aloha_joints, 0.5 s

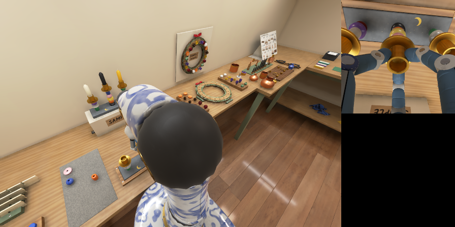R joints 59 -8 56 126 8 58 -73, 366 6 160, 1 0 -100, 42 91 1, 21, tips 0 -19 145, 16 9 146, -16 10 145. Torso joints 433. Base. Camera 6 101 682, 58 -43 -69, -60 -80 0
[1.026, -0.143, 0.972, 2.207, 0.143, 1.013, -1.274, 0.15, 0.000, -0.019, 0.145, 0.016, 0.009, 0.146, -0.016, 0.010, 0.145, 0.433, 0.000, 0.000, 0.000]

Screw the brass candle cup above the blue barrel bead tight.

[1.270, -0.233, 1.164, 2.212, 0.250, 1.024, -0.322, 0.13, 0.000, 0.010, 0.128, -0.019, -0.010, 0.118, 0.017, -0.011, 0.118, 0.434, 0.000, 0.000, 0.000]
